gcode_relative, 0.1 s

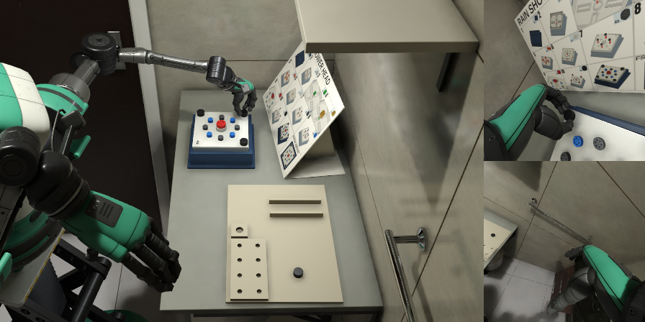R 438 -271 547, 0 0 -100, 100 0 0, 96, tips 15 -12 123, 21 106 124, 4 106 125, -13 107 122, -28 104 102. L 420 658 97, -1 0 -100, -53 -85 0, 21, tips 15 -28 124, 24 -68 125, 6 -61 123, -10 -41 58, -22 -42 51. Base. Camera 665 -670 1154, -13 71 -69, 98 19 1

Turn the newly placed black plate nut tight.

T2 G91 G1 X-0.3 Y-0.3 Z0.4 A0.0 B-0.1 C11.2 S32.4
T2 M100 (thumb) -0.2 1.8 0.2
T2 M100 (index) -0.1 1.9 0.1
T2 M100 (middle) 0.0 -4.1 1.1
T2 M100 (ring) 0.0 -1.0 2.0
T2 M100 (little) 0.0 0.0 2.0
